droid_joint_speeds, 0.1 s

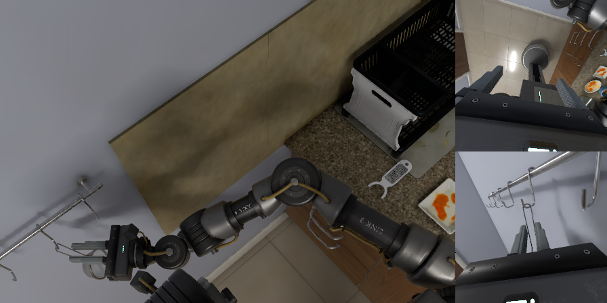R joints 96 -10 -114 72 17 -34 -76, 651 280 455, 64 77 4, 77 -64 -1, 17. L joints 165 23 -108 111 -80 68 173, 320 167 632, 0 0 -100, 0 -100 0, 110. Torso joints 883. Camera 184 149 1407, 41 -25 -88, -63 -77 -7

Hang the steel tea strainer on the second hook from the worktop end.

[-0.44, -0.26, -0.30, -0.76, 1.02, 0.31, -0.31, 1.00, 0.01, -0.01, 0.00, -0.01, -0.01, 0.01, -0.01, 0.00, -0.003]
